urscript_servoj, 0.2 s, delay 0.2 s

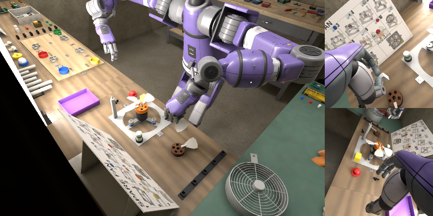R joints 141 87 -122 122 116 -61 -46, 362 -259 194, 0 0 -100, 28 96 0, 70, tips 15 4 125, 24 89 125, 6 89 125, -10 40 66. L joints 127 77 -108 125 73 -59 42, 438 255 184, -11 -4 -99, -97 21 10, 0, tips 18 -36 106, 20 -55 108, 7 -43 66, -10 -41 59. Torso joints 472. Base. Camera 841 566 727, -52 -49 -70, -72 70 4
servoj([2.4662, 1.5210, -2.1208, 2.1328, 2.0292, -1.0564, -0.8067]) # right
rq_move(70) # right
set_thumb([0.015, 0.004, 0.125]) # right
set_index([0.024, 0.089, 0.125]) # right
set_middle([0.006, 0.089, 0.125]) # right
set_ring([-0.010, 0.040, 0.066]) # right
servoj([2.2154, 1.3507, -1.8926, 2.1895, 1.2813, -1.0266, 0.7306]) # left
rq_move(255) # left
set_thumb([0.018, -0.036, 0.106]) # left
set_index([0.020, -0.055, 0.108]) # left
set_middle([0.007, -0.043, 0.066]) # left
set_ring([-0.010, -0.041, 0.059]) # left
set_torso([0.472])
set_base([0.000, 0.000, 0.0000])

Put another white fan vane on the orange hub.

servoj([2.4707, 1.5248, -2.1099, 2.1358, 2.0308, -1.0644, -0.8023]) # right
rq_move(69) # right
set_middle([0.006, 0.090, 0.125]) # right
set_ring([-0.010, 0.040, 0.065]) # right
servoj([2.2510, 1.0571, -1.9263, 2.1290, 1.4184, -0.9884, 0.8161]) # left
set_thumb([0.018, -0.039, 0.105]) # left
set_index([0.019, -0.053, 0.107]) # left
set_middle([0.007, -0.043, 0.067]) # left
set_ring([-0.010, -0.041, 0.060]) # left
set_torso([0.470])
set_base([0.000, 0.000, 0.0001])
